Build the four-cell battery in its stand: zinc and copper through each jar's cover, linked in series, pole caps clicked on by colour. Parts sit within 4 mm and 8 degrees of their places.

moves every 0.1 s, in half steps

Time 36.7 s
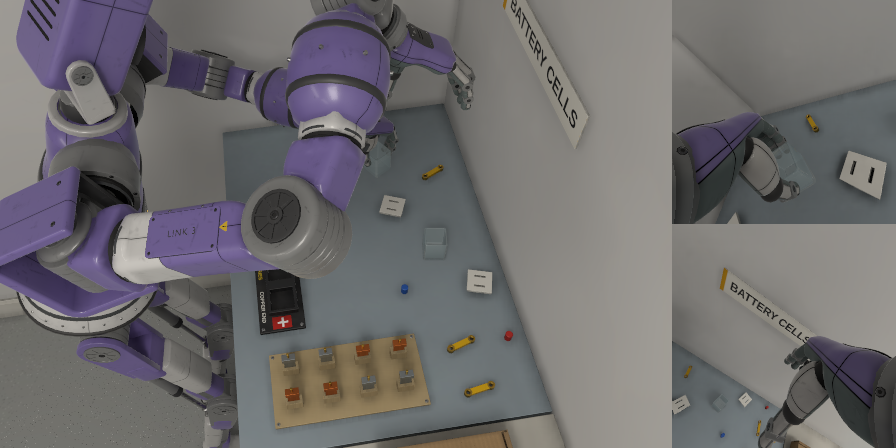C555 R529660416500600500599500515096t515488623i521606624m504606625r487607622e489637342 L518772488500600500422500437043t515483624i524426625m506425625r490460559e428722502

L440468429500516500500t502480496r500499498
L428478416500518500500
L424486412499520502500
L423490409499522502500r500499499e473508500
L424492410499522502500
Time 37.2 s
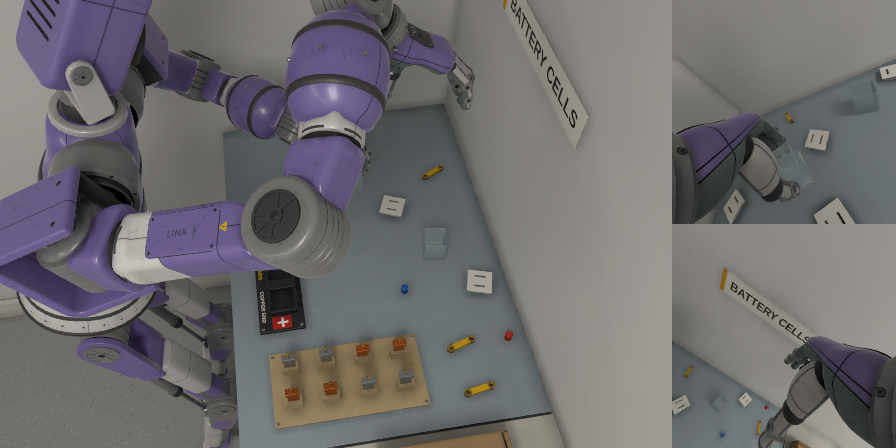C555 R529660416500600500599500515096t515488623i521606624m504606625r487607622e489637342 L500766467500600500413500451043t515483624i524425625m506425625r490458557e420723503

L423490409500522500500
L421492408499522502500r500499499
L422490407499522502500
L424490407499522502500
L424492410500522500500e490526466
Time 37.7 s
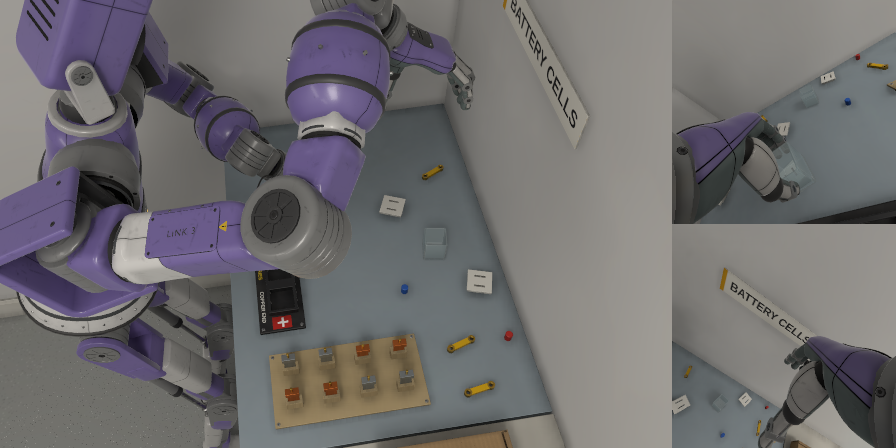C555 R529660416500600500599500515096t515488623i521606624m504606625r487607622e489637342 L480764444500600500405500468043t515483624i524425625m506425625r490457556e415729498

L425500413500522500500
L431510420500520500500
L447522437499514502500
L459532452499510502500
L473544469500508500500
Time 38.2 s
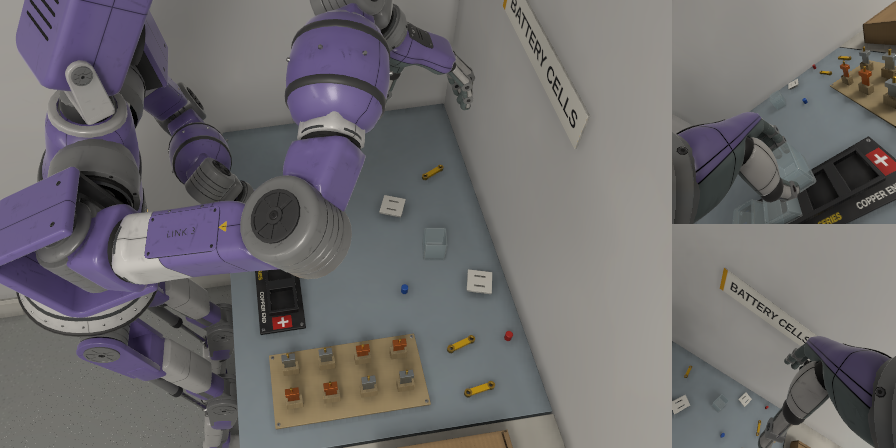C555 R529660416500600500599499515096t515488623i521606624m504606625r487607622e489637342 L465767425500600500401500483043t515483624i524425625m506425625r490457556e410735489

L481552479500506500500e486502497
L491548491e492500503
L496536498
L500520500
L500506500
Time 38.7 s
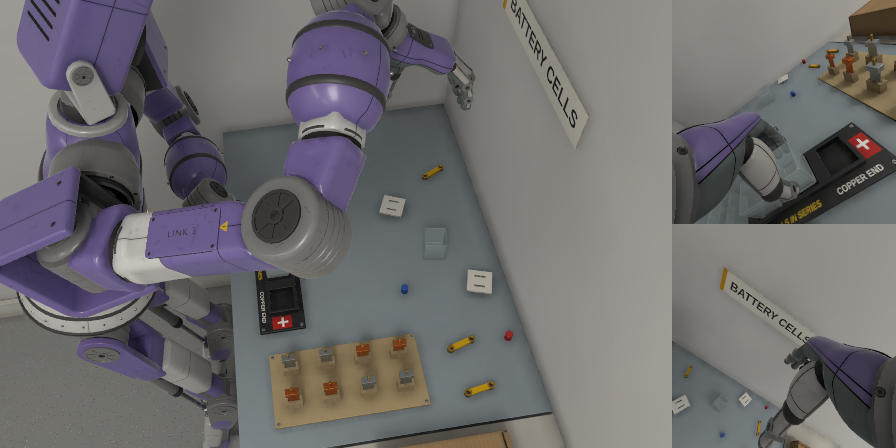C555 R529660416500600500599500515096t515488623i521606624m504606625r487607622e489637342 L462777422500600500401500485043t515483624i524425625m506425625r490457556e408736488

hold
hold
hold
L503504499503502499500
L503506499508502497500
L501508498
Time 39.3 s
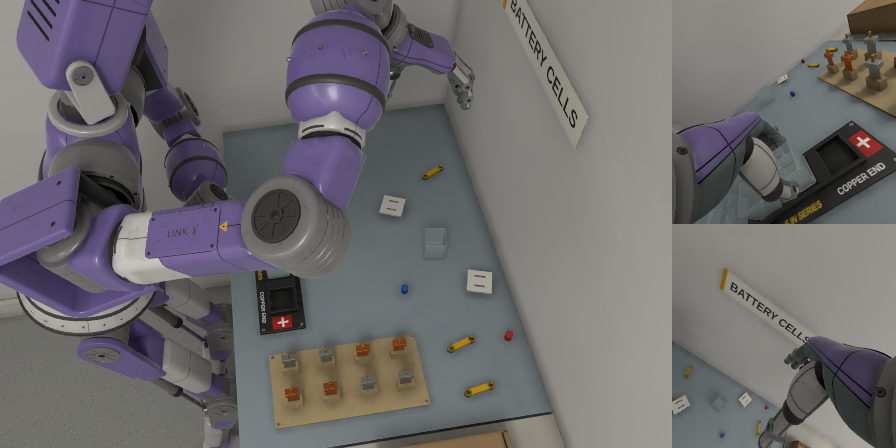C555 R529660416500600500599499515096t515488623i521606624m504606625r487607622e489637342 L463778422501600503401502486043t515483624i524425625m506425625r490457556e408736488

L500506500
L500508500
L500508500
L500508500
L500506500
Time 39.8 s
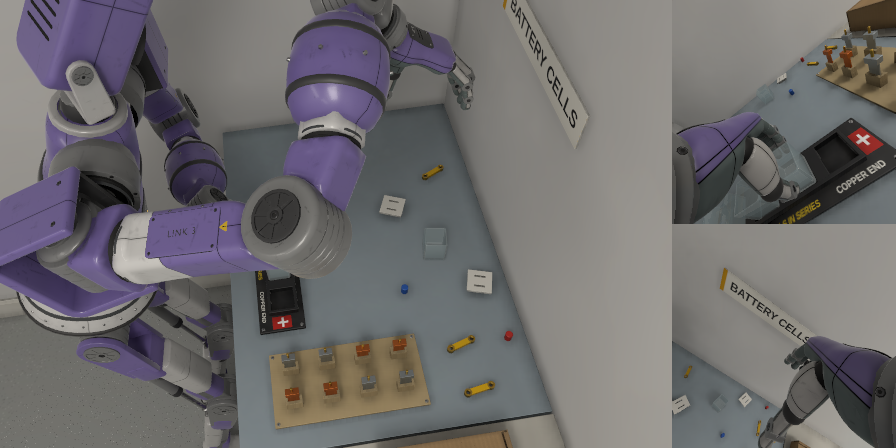C555 R529660416500600500599499515096t515488623i521606624m504606625r487607622e489637342 L463780422501600504401502486043t515483624i524425625m506425625r490457556e408736487

L500508500
L500510500
L500512500
L500512500
Lm499510497
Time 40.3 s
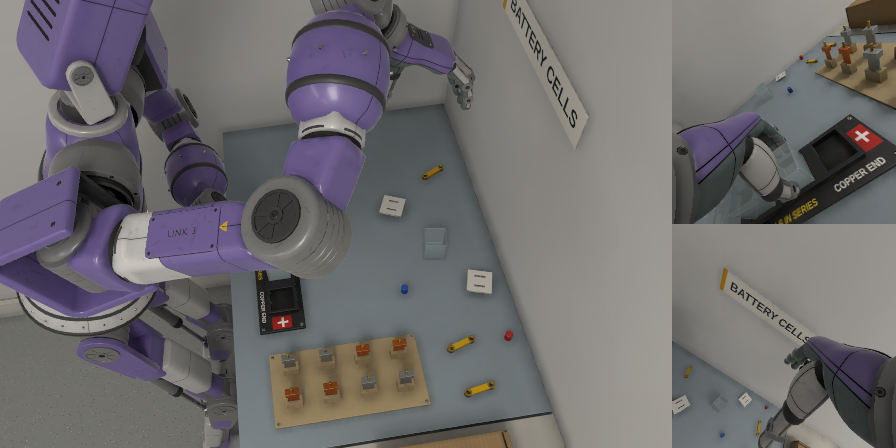C555 R529660416500600500599499515096t515488623i521606624m504606625r487607622e489637342 L463783422501600504401502486043t515483624i524425625m506425625r490457556e407736487

hold
L500500500
hold
Lt501484498i500507499m500508498
Lt500494499i500503499m500503499
Lt500501500i500499500m500499500
Lt500501500m500499500
Lt500502500i500498500m500498500
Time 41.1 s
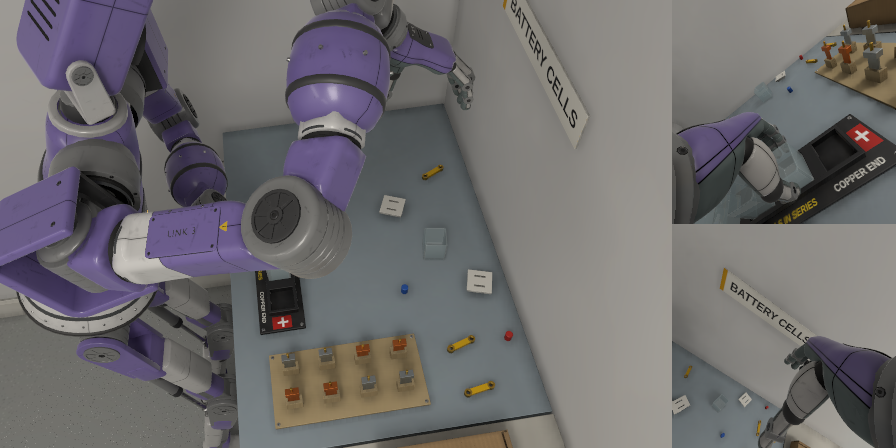C555 R529660416500600500599500515096t515488623i521606624m504606625r487607622e489637342 L463783422501600504401502486046t515485624i524424625m506424625r490457556e407736487

Lt500502500i500498500m500498500
Lt500504500i500494500m500495500r500500501
Lt500503500i500495500r500502505
Li500497500r500501505
Lr500501505
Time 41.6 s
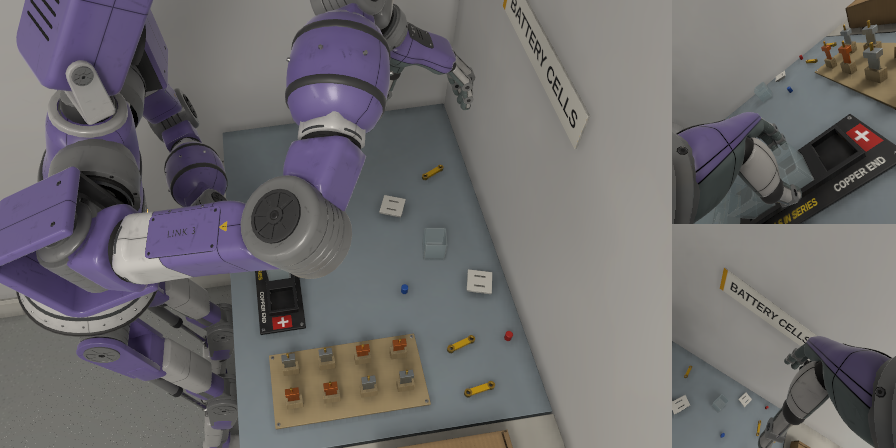C555 R529660416500600500599499515096t515488623i521606624m504606625r487607622e489637342 L463783422501600504401502486055t515489624i524418625m506419625r490458560e407736487

L500498500r500501505
L500482500t500499500r500501505
L501464498t500501500i500498500m500497500
L504454500t500504500i500496500m500495500e515498501
L511458501i500496500
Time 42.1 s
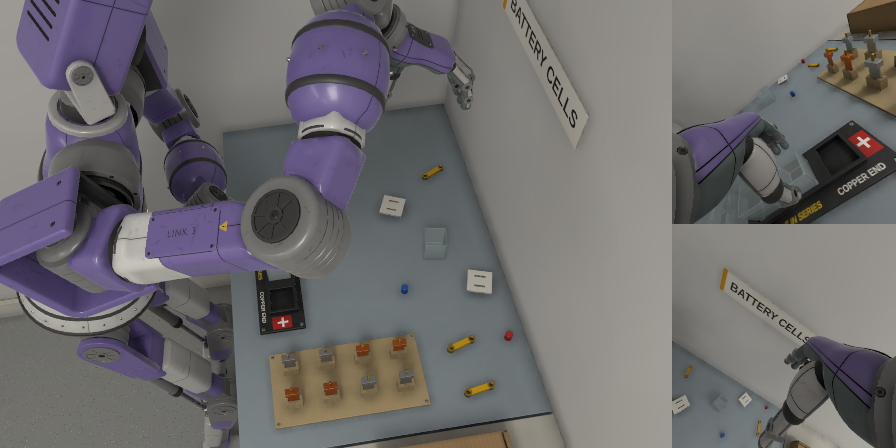C555 R529660416501600500599499515096t515488623i521606624m504606625r487607622e489637342 L463778422502600504401502486057t515489624i524417625m506417625r490459566e408736487

L529472504500502500500
L553484507499504502500
L579494513499504502500
L599498517500506500500e560486506
L612500519498506499500e567482505
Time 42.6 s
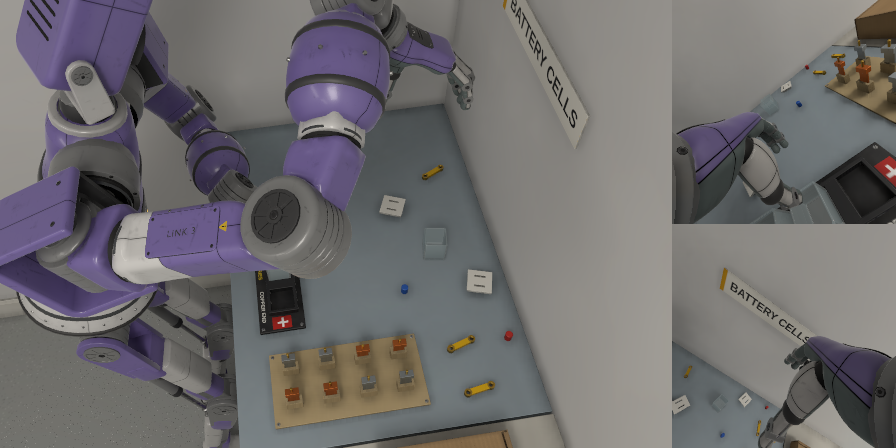C555 R529660416501600500599499515096t515488623i521606624m504606625r487607622e489637342 L478773425501600503401501489064t515492624i524414625m506414625r490459566e418735488

L618500519498506499500e567482500
L616500519497506501500e564482494
L614500518497506501500e563480491
L616500519498506499500e564478490
L614500518498506499500e562476484
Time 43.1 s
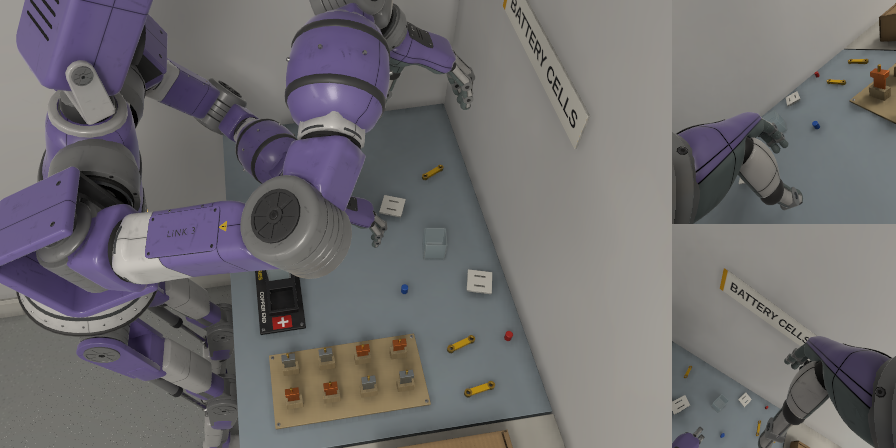C555 R529660416501600500599499515096t515488623i521606624m504606625r487607622e489637342 L508773429500600502400500495064t515493624i524414625m506414625r490459566e435730486

L614500518498506499500e562474480
L616498519498506499500e565472474
L610502518498506499500e562472471
L611502516498506499500e563468465
L594500514e556468465
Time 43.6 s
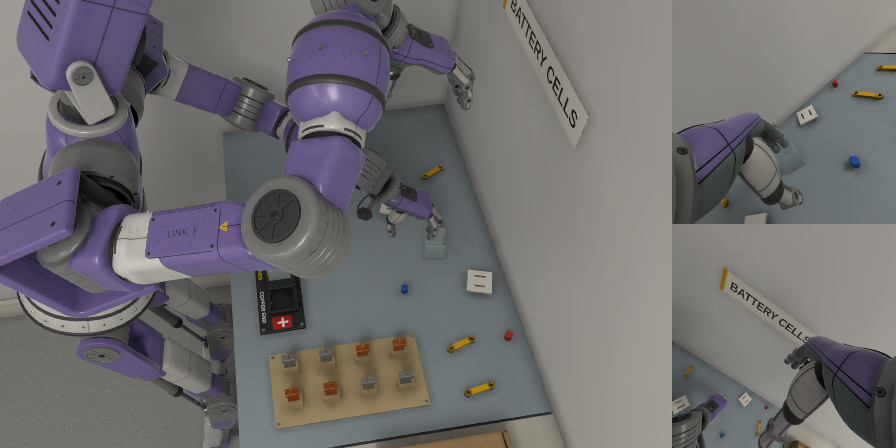C555 R529660416501600500599499515096t515488623i521606624m504606625r487607622e489637342 L537773434500600500400500500064t515493624i524414625m506414625r490459566e452722479

L569504510
L541510507501502498500
L521516504
L507514504
L502508501
